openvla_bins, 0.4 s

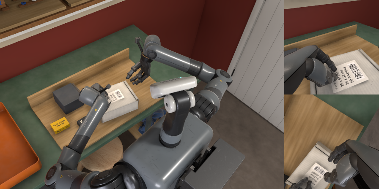R -56 -81 1376, -74 66 14, 45 33 83, 33, tips 17 23 123, 26 70 125, 6 76 124, -13 40 66. L -186 8 1381, 42 41 81, 49 64 -59, 0, tips 17 -36 123, 24 -56 124, 6 -44 75, -13 -40 67. Base. Camera 1167, 6 -65 -76

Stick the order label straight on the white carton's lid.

128 128 128 128 128 128 88 128 128 128 128 128 128 128 128 128 128 128 128 128 131 124 128 128 128 2 128 128 128 128 128 128 128 128 128 128 128 128 128 128 128
